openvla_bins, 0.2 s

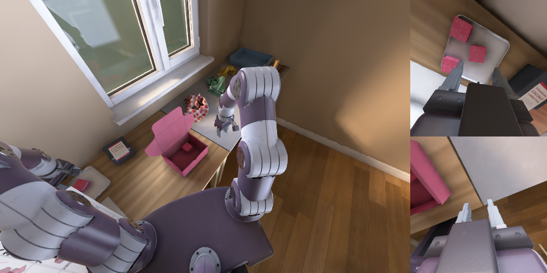R 99 -22 776, 0 58 81, 77 -52 37, 40. L -612 197 629, -18 54 82, 25 -78 57, 68. Base. Camera 1519, 0 -59 -81

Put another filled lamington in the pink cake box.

127 128 128 128 128 128 108 122 130 128 128 128 128 185 128 128 128
